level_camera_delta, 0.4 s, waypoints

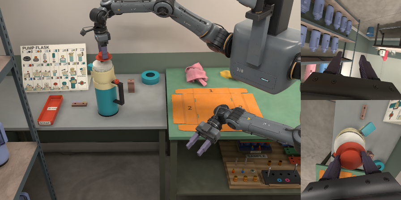R -271 765 1548, 0 100 0, -37 0 93, 57. L 161 952 1004, -66 39 -64, 69 0 -72, 49. Base. Camera 1876, -2 57 82, 100 3 0

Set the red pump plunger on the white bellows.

R490510494500499501499 L500500500 B500500500
